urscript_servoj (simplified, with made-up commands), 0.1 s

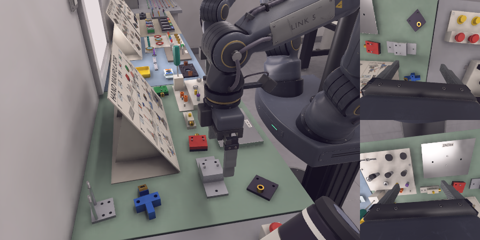R joints -31 21 0 110 -20 61 42, 371 -68 922, 0 0 -100, 0 100 0, 110. L joints 7 18 -3 89 -20 71 -4, 458 343 954, 0 0 -100, 0 100 0, 110. Torso joints 430. Base. Camera 587 753 1323, -10 -82 -56, -99 14 -4
right: servoj([-0.5344, 0.3748, -0.0036, 1.9137, -0.3443, 1.0622, 0.7314])
right: rq_move(0)
left: servoj([0.1232, 0.3073, -0.0491, 1.5516, -0.3490, 1.2419, -0.0628])
left: rq_move(0)
set_torso([0.430])
set_base([0.000, 0.000, 0.0000])

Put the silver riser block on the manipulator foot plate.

right: servoj([-0.5035, 0.3582, 0.0206, 1.9434, -0.3585, 1.0510, 0.5878])
right: rq_move(26)
left: servoj([0.1498, 0.3105, -0.0213, 1.5766, -0.3339, 1.2124, -0.2078])
left: rq_move(21)
set_base([0.000, 0.000, -0.0001])
